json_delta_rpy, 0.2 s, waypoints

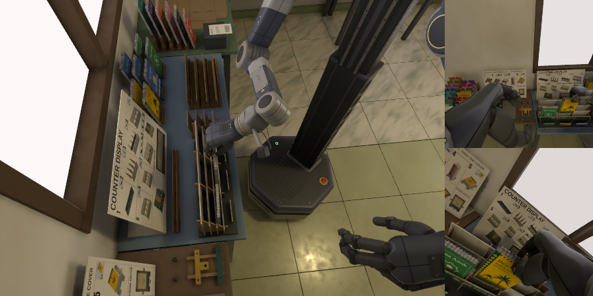R 526 -78 1036, 16 -13 -98, 75 -63 20, 0, tips 15 38 123, 16 57 124, 7 45 63, -10 43 56, -22 42 51. L 531 308 1286, -13 -55 -83, -93 34 -9, 57, tips 15 -11 124, 24 -82 125, 6 -83 125, -10 -40 66, -22 -39 60. Base. Camera 768 221 1750, -33 -36 -87, -72 69 -1

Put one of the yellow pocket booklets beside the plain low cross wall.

{"right": {"position": {"x": 1.4, "y": -0.9, "z": -13.1}, "rotation": {"roll": 0.0, "pitch": 0.0, "yaw": -0.1}, "thumb": {"thumb_x": 2.8, "thumb_y": 18.7, "thumb_z": -7.8}, "index": {"index_x": 2.1, "index_y": -15.3, "index_z": -6.2}, "middle": {"middle_x": 0.0, "middle_y": 0.1, "middle_z": 0.0}, "ring": {"ring_x": -0.4, "ring_y": -0.5, "ring_z": -0.3}, "little": {"little_x": 0.4, "little_y": 0.0, "little_z": -0.1}}, "left": {"position": {"x": -0.1, "y": 0.0, "z": 0.1}, "thumb": {"thumb_x": 0.0, "thumb_y": -0.1, "thumb_z": 0.0}, "middle": {"middle_x": -0.2, "middle_y": -0.3, "middle_z": 0.1}, "little": {"little_x": 0.0, "little_y": 0.0, "little_z": -0.2}}, "base": {"forward": 0.0, "left": 0.2, "turn_left": 0.0}}
